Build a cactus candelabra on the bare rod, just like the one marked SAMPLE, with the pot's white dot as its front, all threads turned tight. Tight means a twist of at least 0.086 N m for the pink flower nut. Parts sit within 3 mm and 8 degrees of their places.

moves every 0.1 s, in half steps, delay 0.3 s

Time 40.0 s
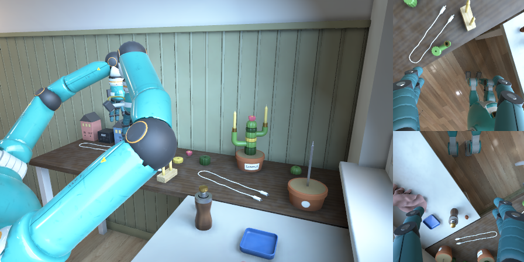C518 R461568429500600500442500582126t500425646i512574647m488574647e481546367 L424576519501600500558500419126t500575645i512426647m488426647e358553513

hold
R500496500 L500496500
R498488499e495484496 L498488499e500490500
R498476499e492472493 L498476499e498478499
R498466499e491464495 L498466499e497466495
R498458499e491462498 L498456499e501460493
R500450500501500498500e489456501 L500448500501500498500e502456491
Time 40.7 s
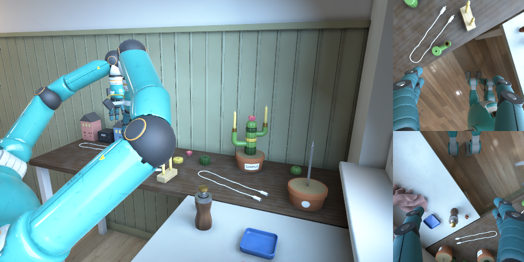C518 R461566429500600500442500582126t500425646i512574647m488574647e480545367 L424574519501600500558500419126t500575645i512426647m488426647e358552513

R500450500e489456501 L500450500e502456491
R500456500e490458499 L500456500e501458493
R500460500e491458498 L500460500e501458493
R500464500e493460499 L500464500e500462494
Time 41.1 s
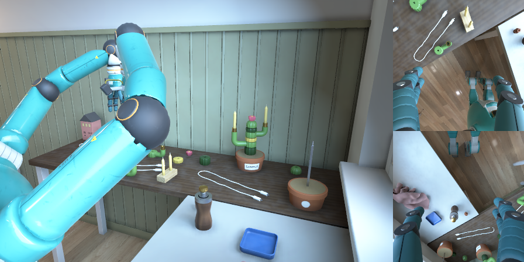C518 R461556429501600500442500582126t500425646i512574647m488574647e478536367 L423564519502600501558500419126t500575645i512426647m488426647e358544512

R500462500e493462499 L500462500e500460494
R500460500e493460499 L500460500e500460494
R500458500e491458498 L500458500e500458494
R500460500e493458499 L500460500e500460494
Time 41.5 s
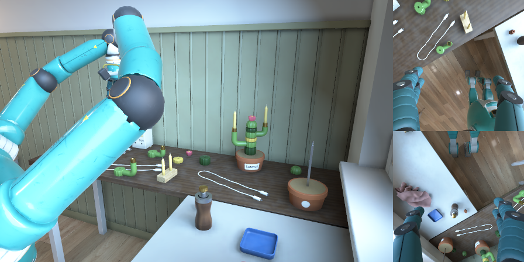C518 R461548429501600500442500582126t500425646i512574647m488574647e476527366 L423556518501600501558500419126t500575645i512426647m488426647e358535510

R500458500e493458499 L500458500e500458494
R498456499e491456498 L500456500e500458494
R498458499e491456498 L498456499e500456494
R500456500e491458498 L498456499e498456493
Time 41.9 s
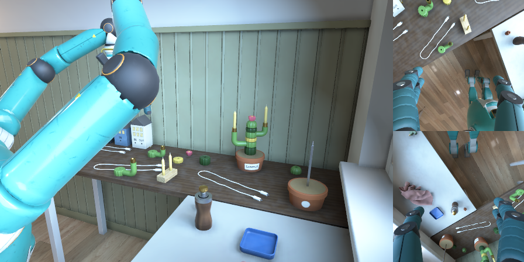C518 R461539429501600500442500582126t500425646i512574647m488574647e474518366 L423546518501600501558500419126t500575645i512426647m488426647e358526509

R500458500e491458498 L500458500e500458494
R498458499e491458498 L500456500e500458494
R500458500e491458498 L500458500e498458493
R500458500e490458499 L500458500e500458494
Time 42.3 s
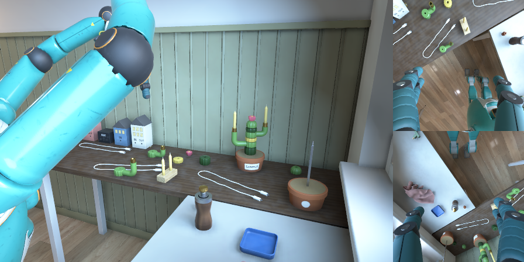C518 R461529429501600500442500582126t500425646i512574647m488574647e472509365 L423537518502600501558500419126t500575645i512426647m488426647e358516507

R502466501e490458496 L502466501e500462494
R503476503e491462495 L503478503e498466496
R505492504e496480499 L503494503499500502500e500482497
R505502504499500502500 L505504504
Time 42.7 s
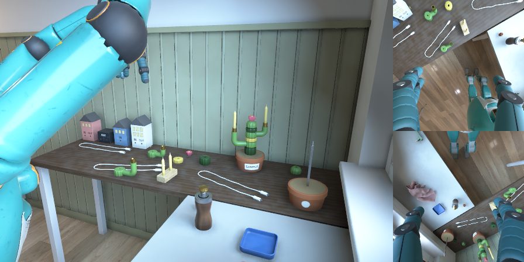C518 R461520429501600500442500582126t500425646i512574647m488574647e471500365 L423527518502600501558500419126t500575645i512426647m488426647e358507506

R504506501
hold
hold
hold
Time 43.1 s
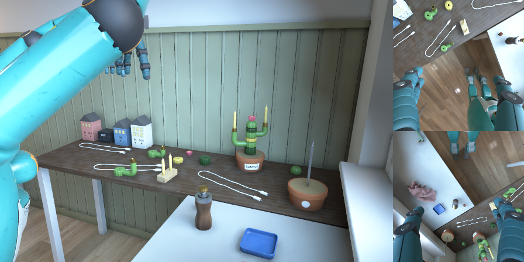C518 R462519429500600499442500582126t500425646i512574647m488574647e470495365 L424527519500600500558500419126t500575645i512426647m488426647e359503505

B501500501
B506500505
B516501513
B528502523
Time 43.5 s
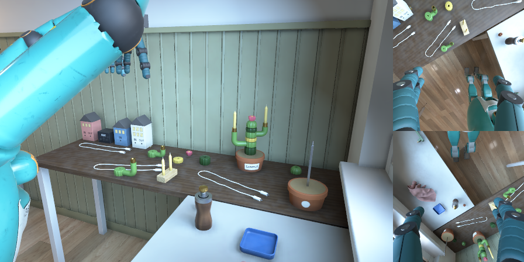C518 R461518429500600500442500582126t500425646i512574647m488574647e470495365 L424526519501600500558500419126t500575645i512426647m488426647e359503505

B538503531
B547503538
B554504545
B560505550
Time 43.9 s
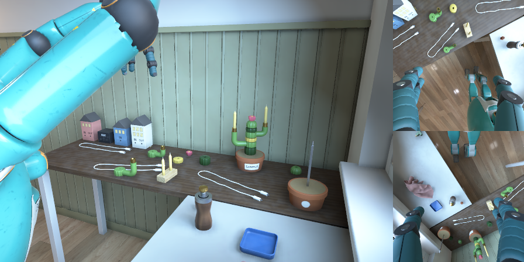C518 R465518439500600500438500579126t500425646i512574647m488574647e475495373 L423526526501600501562500422126t500575645i512426647m488426647e359503509

B564506553
B567507555
B567507555
B565506554
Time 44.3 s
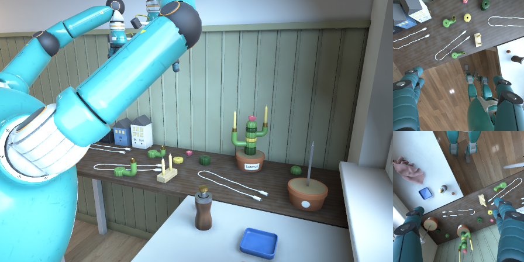C518 R474518469500600500428500569126t500425646i512574647m488574647e492495402 L421526550501600501572500431126t500575645i512426647m488426647e359503522

B562505552
B557505547
B550504541
B542503535
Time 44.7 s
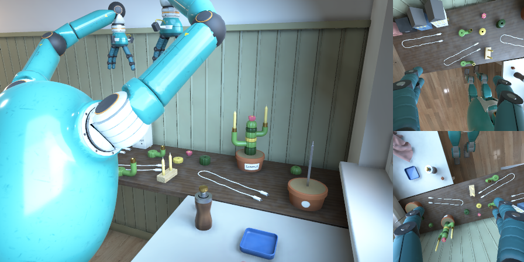C518 R480518506500600500418500557126t500425646i512574647m488574647e508495444 L413526578501600501583500444126t500575645i512426647m488426647e357503540

B532503527
B522502518
B511501509
hold
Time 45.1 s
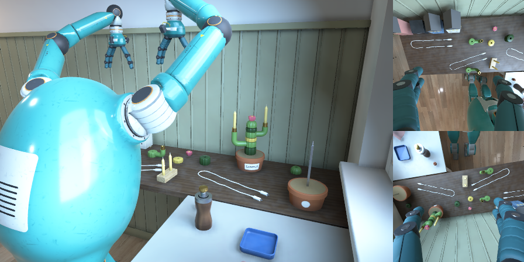C518 R480518534500600499411501546126t500425646i512574647m488574647e516495477 L405527596501600500589500454126t500575645i512426647m488426647e354503553

hold
hold
hold
hold
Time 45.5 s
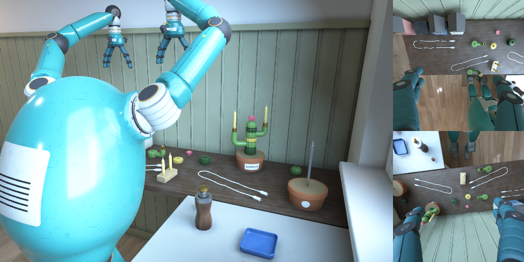C518 R479518539500600500410500544126t500425646i512574647m488574647e517495486 L403526600501600501590500456126t500575645i512426647m488426647e352503556

hold
hold
R500502500t500501500i500499500m500499500
R506518505501500498500t500503501i500498501m500498501e507500492 L500500500
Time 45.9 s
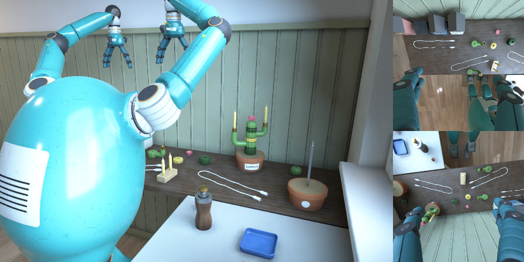C518 R479518539500600500410500544126t500425646i512574647m488574647e517495485 L403526600501600501590500456126t500575645i512426647m488426647e352503556

R511540512504500498500t500508503i500494502m500494502e515498483
R518564519508498497500t500502501i500498501m500498501e523500477
R523584523510498495500t500509503i500493502m500493502e530514484
R526596528511500496500t500499498i500500499m500500499e535530494
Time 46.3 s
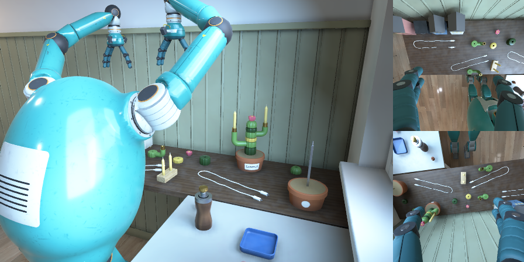C518 R480521539501600501410501544126t500427646i512572647m488572647e517495485 L403526599501600501590500456126t500575645i512426647m488426647e352503556

R529600531511500496500t500500498i500499499m500499499e535538499
R529602531512498495500t500498497i500500498m500500498e533540502
R527600529512498495500t500502499i500495499m500495499e530540502
R526602528512500495500t500504499i500497499m500497499e526540504
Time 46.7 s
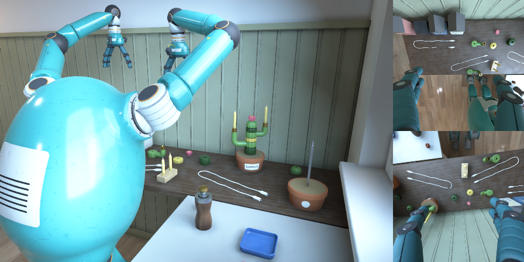C518 R485540545504600508410500544118t500432648i512568648m488568648e523498482 L403526599501600501590500456126t500575645i512426647m488426647e352503556

R527602529512500495500t500508500i500494500m500494500e526544504
R527600529512498495500t500504500e522542506
R527600529512498495500t500506500i500496500m500496500
R527600529512498495500t500507500i500496500m500496500
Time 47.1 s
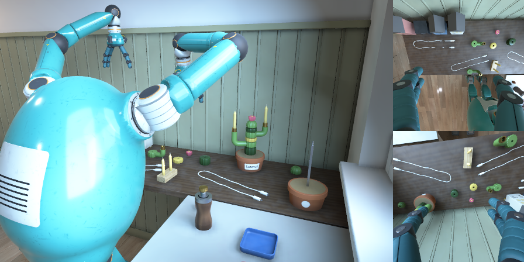C518 R491562552508598516410500543113t500434646i512564647m488564647e530507483 L403526599501600501590500456126t500575645i512426647m488426647e352503556

R526602528511500496500t500508500i500492500m500492500
R527602529512500495500t500500501i500497500m500497500e509546514
R527602529512498495500t500508501i500491501m500491501e505546515
R527600529511498494500t500502500i500496500m500496500
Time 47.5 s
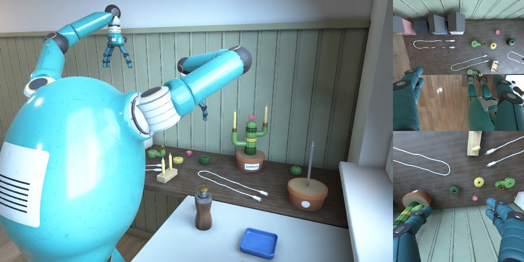C518 R497584559512596525409500542099t500442646i512559647m488559647e534517485 L403526599501600501590500456126t500575645i512426647m488426647e352503556

R526598528512500495500t500508499i500493499m500493499
R524588524511500496500t500505499i500498499m500498499
R520572520508498497500t500500499i500496499m500496499
R515552516505500497500t500499500i500496500m500496500
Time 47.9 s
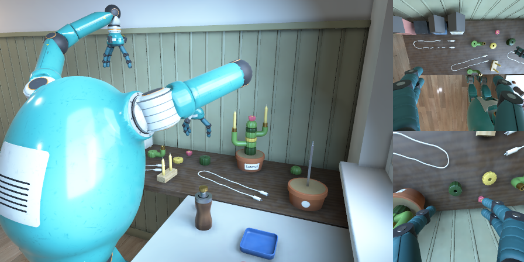C518 R503606565515593532409501542087t500448646i512551647m488551647e535528488 L403526599501600501590500456126t500575645i512426647m488426647e352503556

R509534511504500498500t500501500
R503516505t500504500
R502504501503500500500t500505500i500495500m500495500
Rt500502500i500499500m500499500
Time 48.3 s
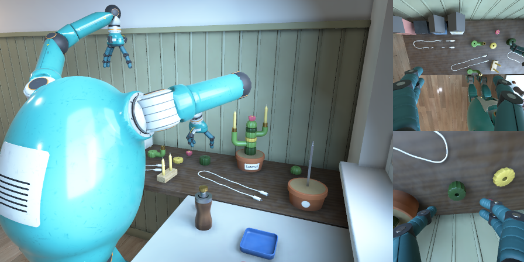C518 R507620570517591537409500541080t500449646i512547646m488547646e535538491 L403526599501600501590500456126t500575645i512426647m488426647e352503556

Rt500504500i500496500m500496500
Rt500499500i500502500m500502500
Rt500499500
hold
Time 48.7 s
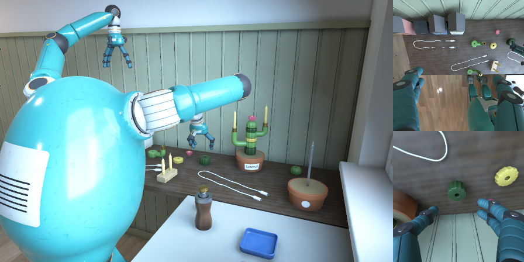C518 R507621570517591539409500541071t500455646i512543647m488543647e536539491 L403526599501600501590500456126t500575645i512426647m488426647e352503556

hold
R505514507t500501500i500499500m500499500e495502506
R511532512t500503500i500498500m500498500
R514550515500498500500t500506500i500495500m500495500
R514560518t500503500i500498500m500498500
R512560513t500506500i500495500m500495500
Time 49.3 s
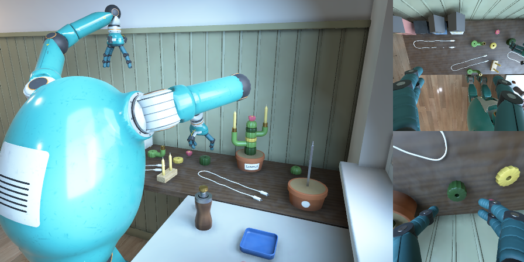C518 R508623571517591539409500541074t500454646i512545647m488545646e535539492 L403526599501600501590500456126t500575645i512426647m488426647e352503556

R506556508t500499500i500501500m500501500
R503544503500500500500t500499500i500501500m500501500
R500530500i500501500m500501500
R500514500
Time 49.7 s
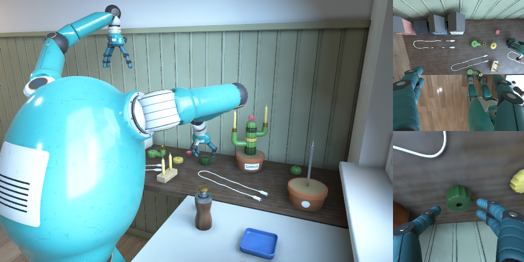C518 R511635574517591539409500540065t500459646i512541647m488541647e533547494 L403526599501600501590500456126t500575645i512426647m488426647e352503556

hold
hold
hold
R498500499
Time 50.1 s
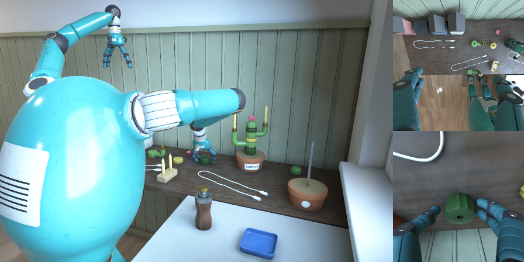C518 R511641574517591539409500540067t500457646i512542647m488542647e532552495 L403526599501600501590500456126t500575645i512426647m488426647e352503556

Rt500504500i500496500m500496500
R498500499t500512500i500488500m500488500
Rt500512500i500488500m500488500
Rt500512500i500488500m500488500
Rt500503500i500498500m500498500
Rt500512497i500493498m500491498
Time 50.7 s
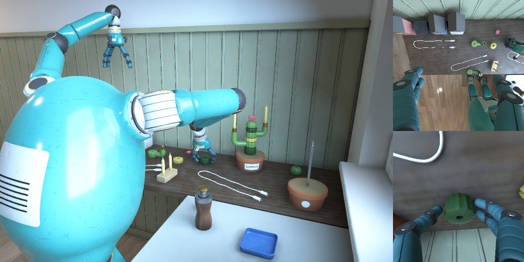C518 R511641574517591539409500540055t500464646i512536647m488536647e532552495 L403526599501600501590500456126t500575645i512426647m488426647e352503556

Rt500523492i500485495m500483495
Rt500527490i500480494m500479494
R500496500i500481495
R500478500t500528489i500478494m500476493e502480501
R501454498t500528490
R507424492500504500500
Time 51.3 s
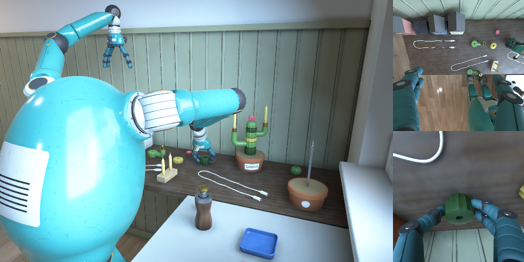C518 R511641574517591538409500540045t500469645i512530646m488532646e532552495 L403526599501600501590500456126t500575645i512426647m488426647e352503556

R512400484500510500500
R522390466500518500500
R532394451500526500500e527428452
R543404436498534499500
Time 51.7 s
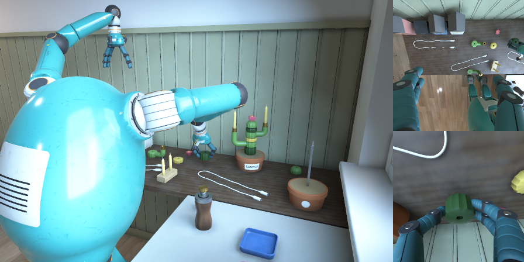C518 R511632573518591539409500541044t500470645i512530646m488532646e534545493 L403526600501600501590500456126t500575645i512426647m488426647e352503556

R549412426497538500500
R553420419497542500500
R557422417500544500500
R557424417500544500500
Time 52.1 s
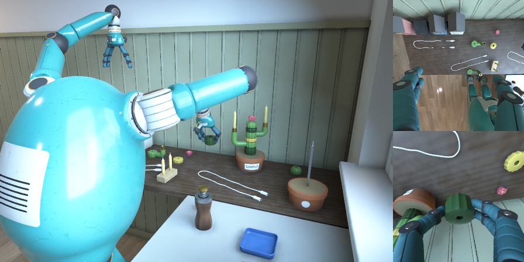C518 R518609563525590535418500557044t500470645i512530646m488532646e540531483 L403526599501600501590500456126t500575645i512426647m488426647e352503556

R557424417497544500500e515460428
R557424417497544500500
R561426418498544499500
R571440419497548500500
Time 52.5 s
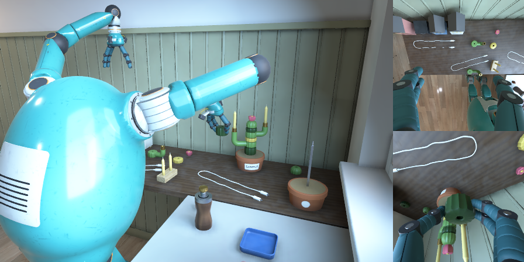C518 R530592545534590526439499580044t500470645i512530646m488532646e546522467 L403526599501600501590500456126t500575645i512426647m488426647e352503556

R583444424500548500500
R595456429500548500500
R601468434498548499500
R608482441498548499500
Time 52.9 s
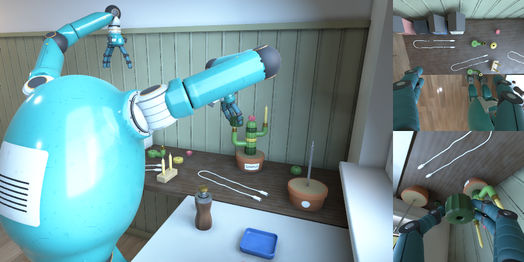C518 R543576527540591513469500595044t500470645i512530646m488532646e549516452 L403527599500600501590500456126t500575645i512426647m488426647e352502556

R614494446498546499500
R619504450498544499500
R619508453498542499500e500504494
R615510454501542498500
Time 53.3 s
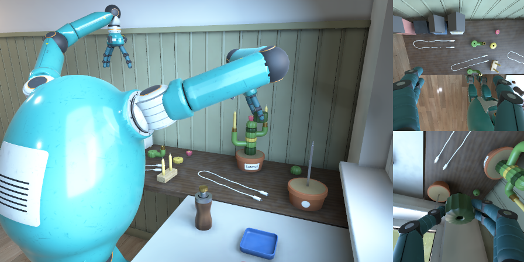C518 R564569513542591499504500600044t500470645i512530646m488532646e550517440 L403526599501600501590500456126t500575645i512426647m488426647e352502556

R609506458501540498500
R595504464500534497500
R578508472500528497500
R557506481500518497500
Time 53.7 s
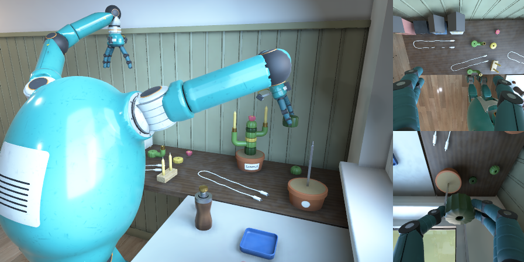C518 R590571502539591485536500593044t500470645i512530646m488532646e551519438 L403527600500600500590500456126t500575645i512426647m488426647e353503556

R537502488498512499500
R518500495
R504500498501502498500
R500500500501500498500
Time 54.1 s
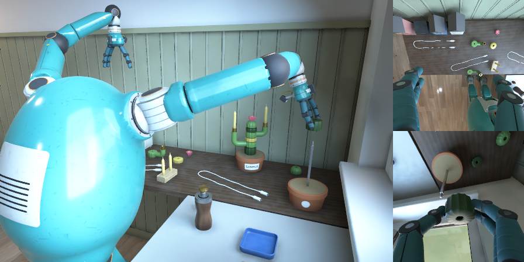C518 R607572495535591477555500584044t500470645i512530646m488532646e551521443 L403526599501600501590500456126t500575645i512426647m488426647e352503556

hold
hold
hold
R489504488
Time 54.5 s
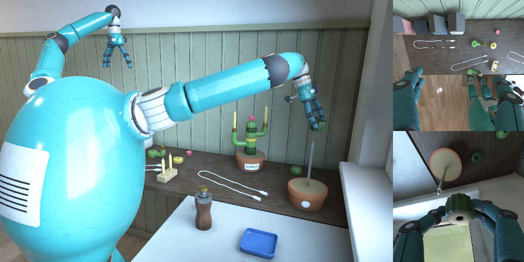C518 R609572494535591476557500582044t500470645i512530646m488532646e551522444 L403526599501600501590500456126t500575645i512426647m488426647e352503556

R480510474501500498500
R474516463
R470520458
R475516465503502500500
R483510477
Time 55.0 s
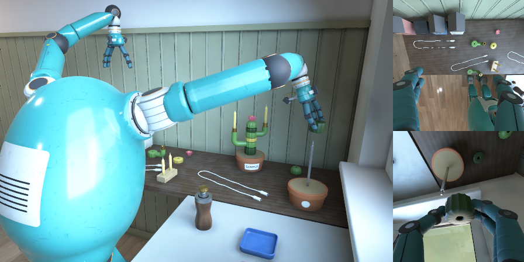C518 R607573492535590476557499582044t500470645i512530646m488532646e552522440 L403526600501600501590500456126t500575645i512426647m488426647e352503556

R491506489500500500500
hold
hold
hold
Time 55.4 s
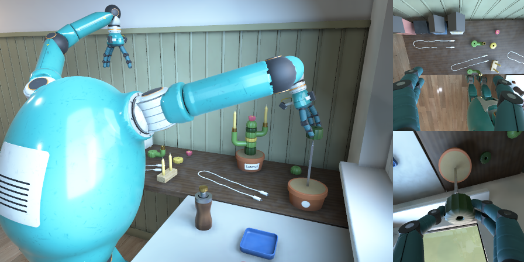C518 R602577484536591478558497582044t500470645i512530646m488532646e551523430 L403526599501600501590500456126t500575645i512426647m488426647e352503556

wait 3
R500502500
R500506500499500502500
R498510499
R498512499
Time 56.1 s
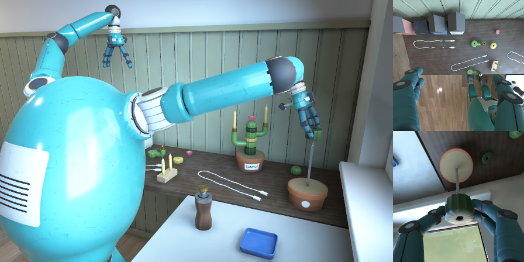C518 R602577484536590477557498582044t500470645i512530646m488532646e551523429 L403526599501600501590500456126t500575645i512426647m488426647e352503556

R500512500
R500510500
R500510500
R500512500
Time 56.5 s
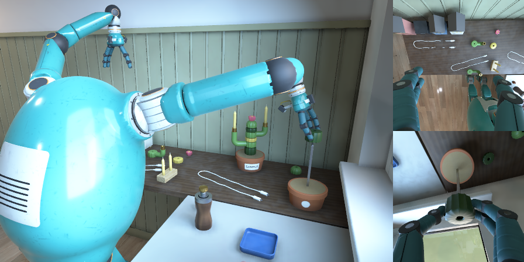C518 R602580484535591477557499582044t500470645i512530646m488532646e552523429 L403526599501600501590500456126t500575645i512426647m488426647e352503556

R500512500
R500510500
R500510500
R500512500
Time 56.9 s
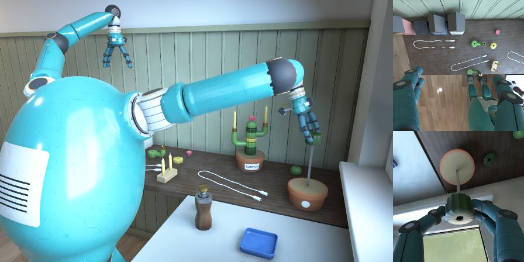C518 R602582484535591477557499582044t500470645i512530646m488532646e552524429 L403526599501600501590500456126t500575645i512426647m488426647e352503556

R500512500
R500510500
R500508500
hold
